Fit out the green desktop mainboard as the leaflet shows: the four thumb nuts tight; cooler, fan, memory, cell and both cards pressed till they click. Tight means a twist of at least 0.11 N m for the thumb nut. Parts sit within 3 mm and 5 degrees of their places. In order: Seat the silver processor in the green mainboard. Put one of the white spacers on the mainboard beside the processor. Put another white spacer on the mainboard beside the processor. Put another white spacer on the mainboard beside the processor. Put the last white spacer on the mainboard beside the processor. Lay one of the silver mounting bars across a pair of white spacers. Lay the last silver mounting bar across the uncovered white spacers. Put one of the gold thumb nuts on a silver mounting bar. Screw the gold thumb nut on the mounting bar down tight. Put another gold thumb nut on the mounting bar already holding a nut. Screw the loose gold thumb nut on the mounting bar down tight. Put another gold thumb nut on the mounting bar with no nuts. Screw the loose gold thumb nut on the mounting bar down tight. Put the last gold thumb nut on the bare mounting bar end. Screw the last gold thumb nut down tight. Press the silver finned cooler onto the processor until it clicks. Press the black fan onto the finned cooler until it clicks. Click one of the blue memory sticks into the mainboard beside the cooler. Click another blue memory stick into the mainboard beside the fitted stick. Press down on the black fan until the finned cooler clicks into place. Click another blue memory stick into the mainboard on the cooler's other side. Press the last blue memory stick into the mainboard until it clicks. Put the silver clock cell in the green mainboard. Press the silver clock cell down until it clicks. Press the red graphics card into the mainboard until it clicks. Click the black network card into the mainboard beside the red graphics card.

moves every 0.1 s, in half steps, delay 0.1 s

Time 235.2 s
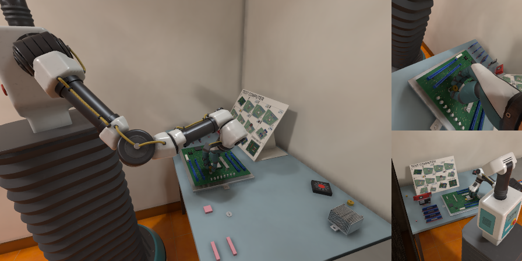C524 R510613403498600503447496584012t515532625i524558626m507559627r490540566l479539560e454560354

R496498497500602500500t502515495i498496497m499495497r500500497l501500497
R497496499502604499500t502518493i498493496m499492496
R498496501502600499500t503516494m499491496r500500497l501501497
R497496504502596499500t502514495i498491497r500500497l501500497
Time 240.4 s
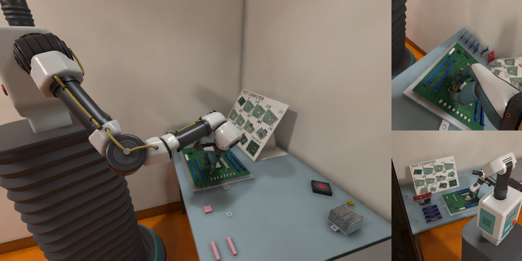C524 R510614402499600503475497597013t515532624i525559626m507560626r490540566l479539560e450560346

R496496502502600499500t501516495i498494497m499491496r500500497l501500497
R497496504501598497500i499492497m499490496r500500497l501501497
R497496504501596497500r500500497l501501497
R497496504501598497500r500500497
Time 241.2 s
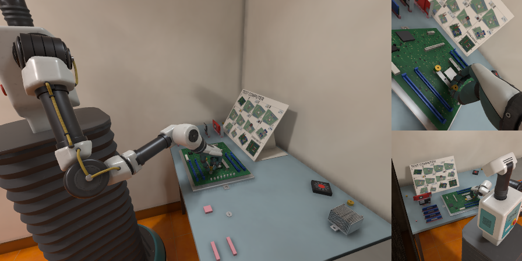C524 R510614403502600503589497546008t516535624i525559625m506559625r490540559l479540554e424572340

R499496503497612499500
R501496502497614499500
R501496502497614499500t500513496m500493497r499501499l500501499
R501496502498616501500
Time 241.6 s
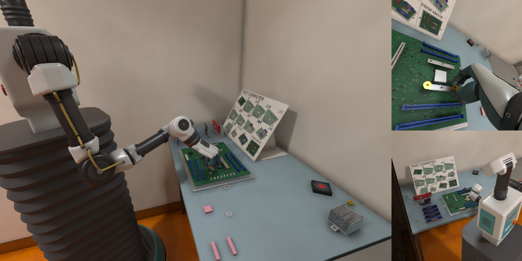C524 R510614403503600500596497473009t516535624i524559625m506558625r490541557l479541552e416580365

R501496502498616501500
R500496500498612501500t499514495r500502499
R500494500497608499500t499511496i499495498m500494497r500501499
R500494500497574499500t500504499i500498499m500498499
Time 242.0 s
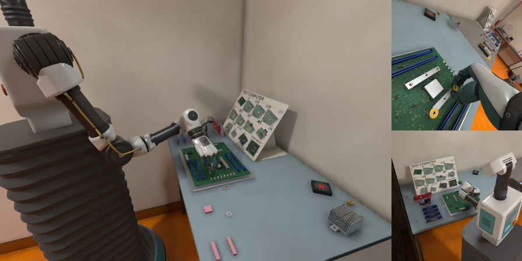C524 R510614403502600498551497414009t515535624i524558625m506558625r490543556l478542551e425577385

R497496499498526501500t501499500i500501500m500501500r500499501
R497496499500466500500t501497500i500504500m500503500
R496496497500420500500t501496500i500505500m500504500
R495498498500392500500
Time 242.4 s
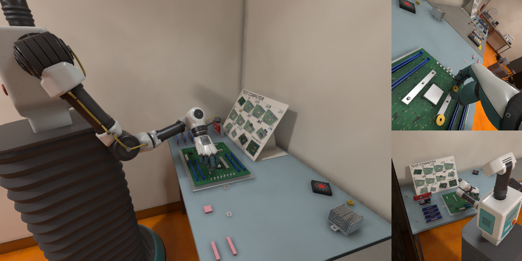C524 R510614403502600497544496410014t515531624i524561625m506561625r490542557l478542551e429575390

R496498500500384500500t500499500m500503500r500499501l500499501
R498498501502384499500r500498503l500500503
R500496500502384499500i500501501r500499506l500499504
R497496499502384499500t500499500
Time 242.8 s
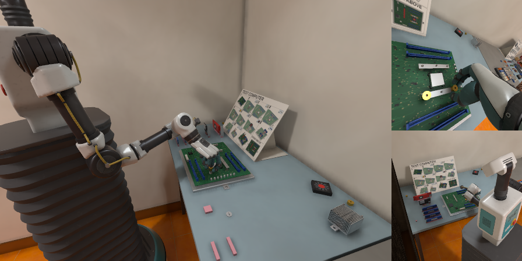C524 R510614403503600499594497465019t516530624i524563625m506564625r490540559l478542553e418580374

R497496499502384499500r500499503l501497504
R498496501502388499500r500500502l501498503
R499496503502394499500r500500502l501499503
R499496503502396499500
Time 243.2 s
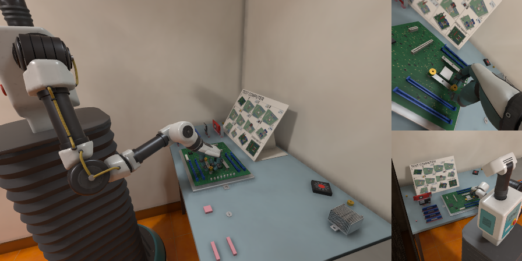C524 R510614402503600501592497539021t515529624i524564626m506565625r490540564l479539558e420576349

R498496501503398501500r500500502
R500496500503400501500l500500501
R500496500501402502500
R501496502501402502500
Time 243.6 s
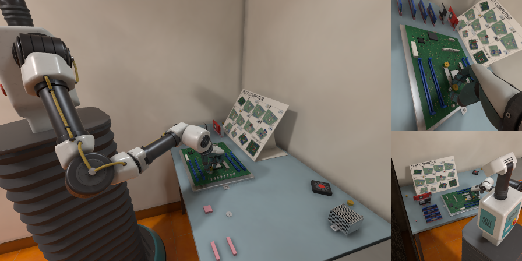C524 R510614402502600502547497588021t515529624i524564626m506565625r490540566l479539559e433564333

R500494504501404502500
R500494504503402501500
R502494504503396501500
R501496502501390502500
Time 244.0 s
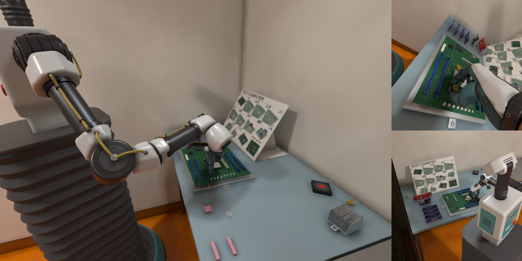C524 R510614402501600503484497599021t515529624i524564626m506565625r490540566l479539560e445560338

R498494505502416504500
R495494504501456502500
hold
R497494499498498501500
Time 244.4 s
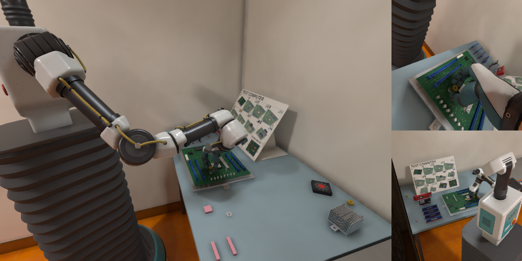C524 R510614403498600503441496581021t515529624i524564626m506565625r490540566l479539560e454560355

R497494499
hold
Rt500504500i499494500m500495500
R498498501500502500500
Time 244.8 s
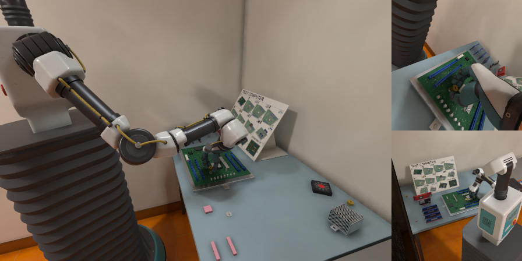C524 R510614402498600503441496581020t515529624i524564626m506564625r490540566l479539560e455560356

Rt499504501i500493500m500494500
R497498499500506500500t499504500i500493499m500494499
R497496499499518498500t500501499i500497499m500498499
R497498499499556498500t501507497i499496498m500497498r500501499l500500499
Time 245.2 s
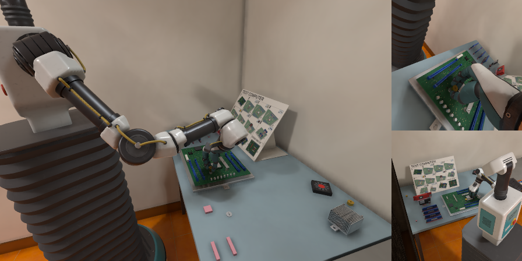C524 R510614403498600503443496582011t515532625i524558626m507559626r490540566l479539560e455560355

R496498497499588498500t502513496i498494498m499494497r500500497l500500497
R496496497502604499500t502515495i498492497m499493497l501500497
R496496500502602499500i498491497r500500497
R496496502502600499500r500500497l501501497
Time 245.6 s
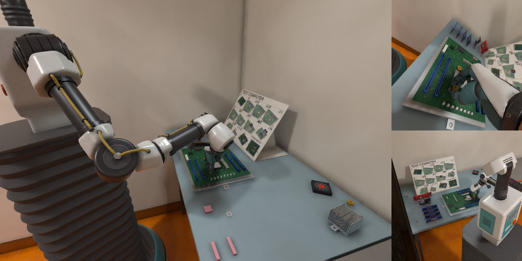C524 R510614402500600503496497600008t515535623i524558626m506559625r490540563l479539557e447560340

R496496502502598499500r500500497
R496496502502596499500r500500497l500500498
R497496504499598498500t503512496r500500497l500500498
R497496504499600498500
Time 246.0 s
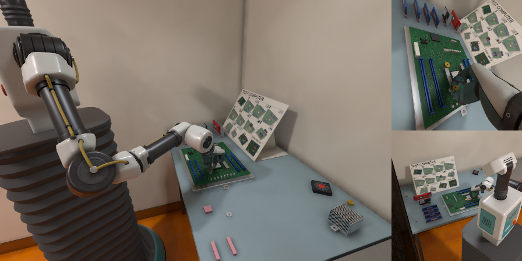C524 R510614402501600503557497582008t515536623i524558626m506559625r490540560l479540554e434563332

R499496503499604498500
R499496503499608498500i498490496r500501498l500501498
R499496503499612498500
R499496503497616499500t501510497i498491497m500495498
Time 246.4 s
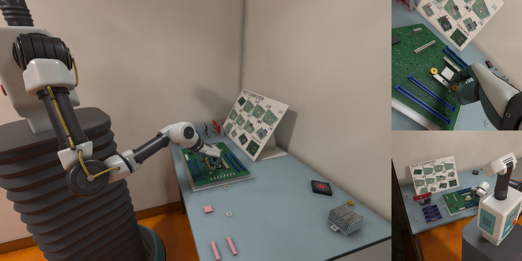C524 R510614403503600502596497527008t516535624i525558626m506558625r491540557l479540552e421575346

R499496503497616499500t502512496r499502499l500501499
R499496503498616501500t502511497i497492497m500496498
R499496503498614501500t502510497m500497498
R499496503498612501500t502511497m500496498r500501500
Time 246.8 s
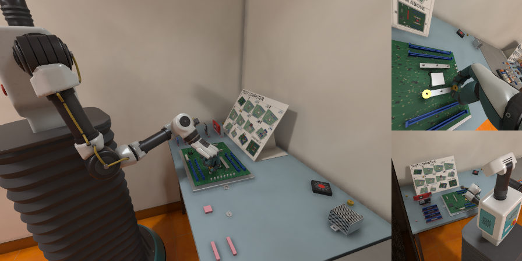C524 R510614403503600499587497451008t516534624i524558626m506557625r490542556l478542551e417580372

R499496503497614499500t501509497i498493497m500497499
R498494501497604499500t501507498i499495498m500498499
R498494501497564499500t501502500i500499500m500499500
R498496501500514500500t501499500i500501500m500501500r500499500
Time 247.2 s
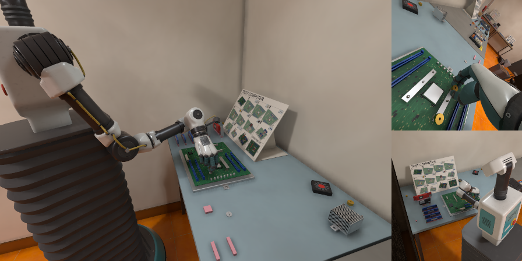C524 R510614403501600497533496406009t515534624i524558625m506558625r490543556l478542551e429575389

R497496499502454499500t501497500i500503500m500503500
R497496499502412499500t501496500i500505500m500504500
R495496498500390500500
R496498500500386500500t500499500i500504500m500502500r500500502l500499501
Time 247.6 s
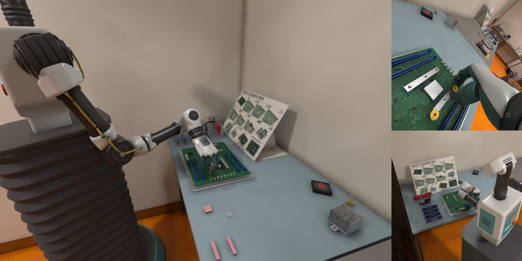C524 R510614403502600498563497422017t516530624i524562626m506562625r490542556l478542551e425577386

R497498499500386500500m500502500r500500504l500498505
R499498498500384500500t499500500r500499503l500499504
R500496500501384497500r500499506l501498504
R498496501502384499500l501499504
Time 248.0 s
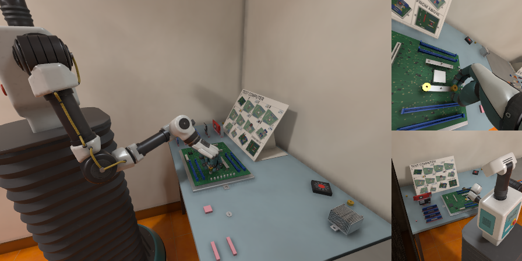C524 R510614402503600499599497487020t515529624i524565626m506564625r490541560l478540555e417580367

R496496502502388499500r500500504l501500504
R498496501503394501500r500500502
R498496501503398501500m501501500r500500502
R501496502503400501500l500500501
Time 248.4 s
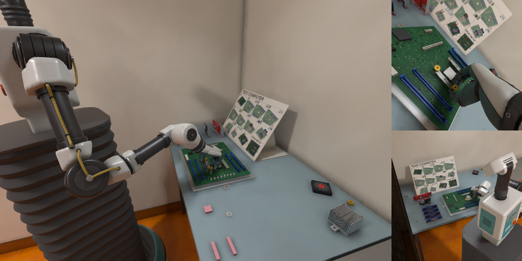C524 R510614402503600501582497557020t515529624i524565626m506564625r490541565l479539559e423573342

R501496502503400501500
R501496502503402501500
R501494502501402502500
R501496502501402502500
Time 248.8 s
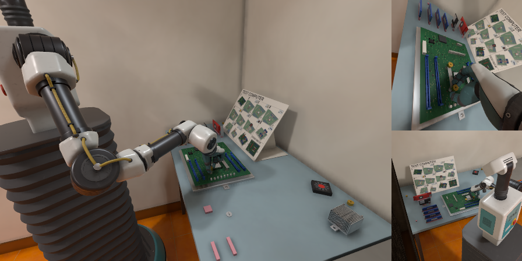C524 R510614402502600503529497596021t515529624i524565626m507565625r490541566l479539560e437562332

R501494502501400502500
R499496503501394502500
R499494503501394502500
R498494505502424504500
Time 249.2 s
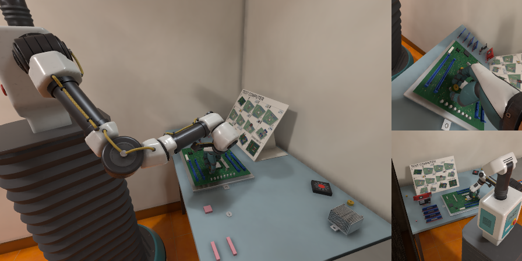C524 R510614402500600503463498593021t515529624i524565626m507565625r490541566l479539560e449560344

R497492504501464502500
hold
R496494497500498500500
hold
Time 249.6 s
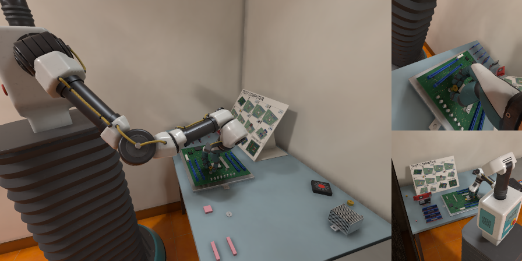C524 R510614403498600503441497581021t515529624i524565626m507565625r490541566l479539560e455560355

hold
R497498504500502500500t500505500i500494500m500495500
hold
R498498501500504500500i500494500m500495500
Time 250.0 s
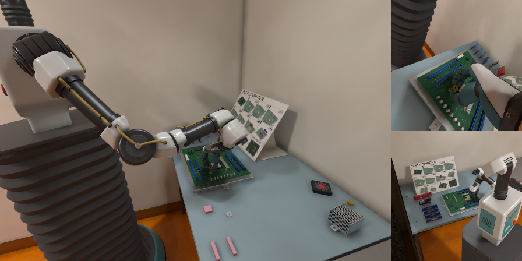C524 R510614403498600503441496581016t515532624i524562626m507562625r490541566l479539560e455560355

R497496499500514500500t500499500i500494500m500495500
R497498499500548500500t500501500i500497500m499499500
R497498499499584498500t501507498i499497498m499497498r500500499l500500499
R496498497500602500500t501514496i498495497m499495497r500500497l500500497
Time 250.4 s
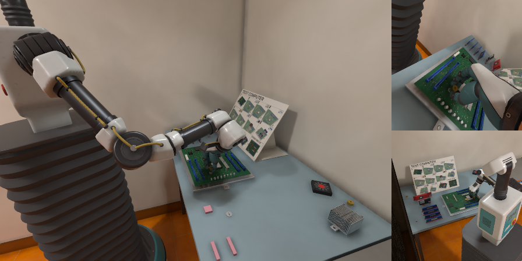C524 R510614403498600503459497591012t515532625i525558626m506559626r490541566l479539560e453560351

R495496498502602499500t502516495i498493497m500493497l501500497
R496496502502600499500i498492497m500493497r500500497
R497494504502598499500t502512496r500500497l501501498
R497494504500596500500i498491497l500500498
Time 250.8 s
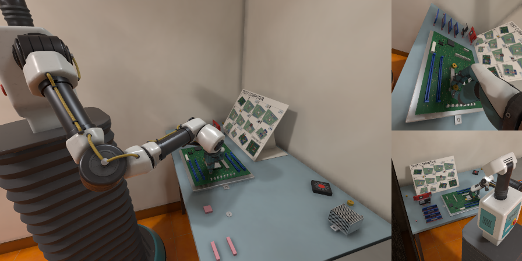C524 R510614402500600503525497597008t514536624i524558625m506559625r490540562l479539556e441560334

R497496504499596498500r500500497l500500498
R497496504499598498500l500500498
R499494503499604498500r500501497l500501498
R499496503499608498500
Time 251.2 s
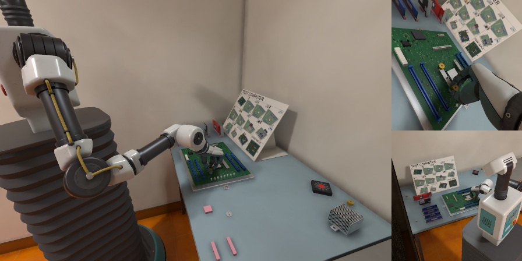C524 R510614403502600502579497562008t514535624i524558625m506559625r490540559l479540554e428568336

R499496503499610498500r499501498l500501498
R499496503497614499500
R499494503497614499500
R499494503497614499500r500501499l500501499
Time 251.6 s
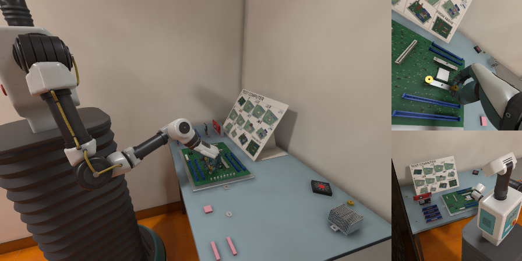C524 R510614403503600501600497491008t515535624i524558625m506559625r490541557l478541552e417579358

R501496502497612499500
R500494500498614501500
R500494500498614501500
R500494500498608501500t503511497i498494498m500495498r500501500
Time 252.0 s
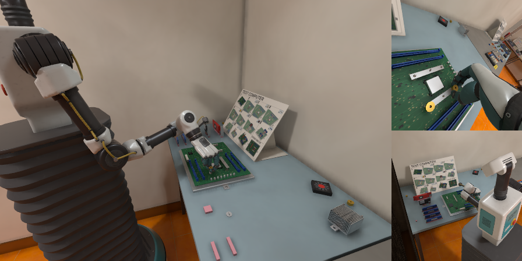C524 R510614403502600498566497425008t514535624i524557625m506558625r490542556l478542551e421579381

R498494501497574499500t501504499i499498499m500498499
R497496499499526498500t500499500i500501500m500501500r500499500
R496496500500466500500t500497500i500503500m500503500r500499500
R495496498500418500500t501496500i500505500m500504500
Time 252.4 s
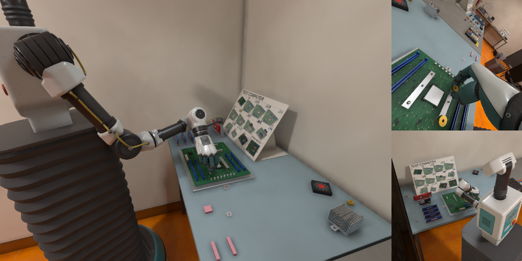C524 R510614403502600497532496405011t514533624i524558625m506560625r490542556l478542551e431574391

R495498498500392500500
R497498499500386500500i500504500m500502500r500500501l500499501
R498498501500384500500m500501500r500498503
R498496501502384499500m500501500r500499506l501498505
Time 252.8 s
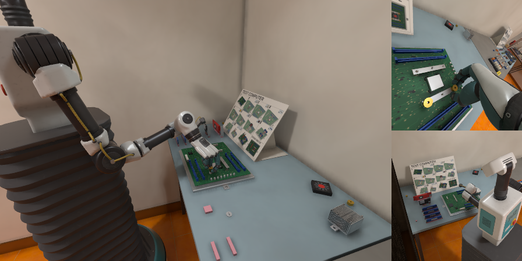C524 R510614403502600498585497448019t515530624i524564625m506563625r490542557l478541551e420579378

R497496499502384499500l501499503
R497496499502384499500r500500503l501499506
R498496501502390499500r500500502
R498496501502392499500r500500502l500499504
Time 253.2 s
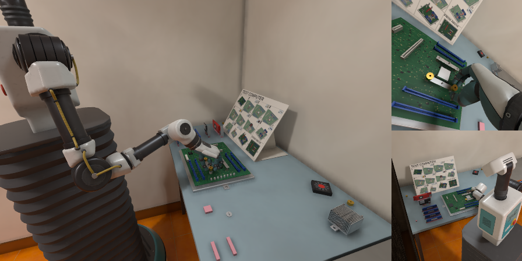C524 R510614402503600500598497521020t515530624i524564625m506564625r490540562l479540557e418578355

R499496503502394499500r500500502
R498496501503396501500r500500502
R501496502503400501500r500500502
R501496502501404502500
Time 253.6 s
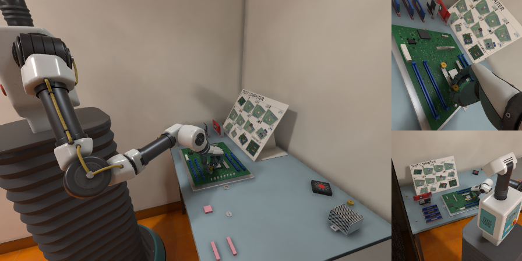C524 R510614402503600502560497580020t515530624i524564625m506564625r490540565l478539560e429567335

R501496502501404502500
R501494502501404502500
R501494502503400501500
R502496504504396503500
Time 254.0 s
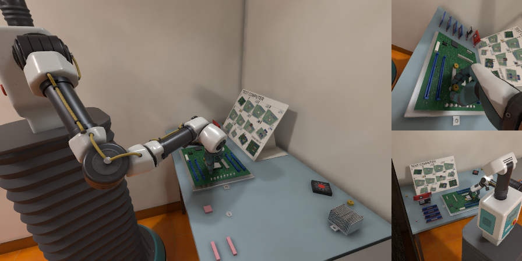C524 R510614402501600502501498600020t515530624i524564625m506564625r490540566l478539560e443560335

R500496504502390504500
R498494505501416502500
R495492504501456502500
hold
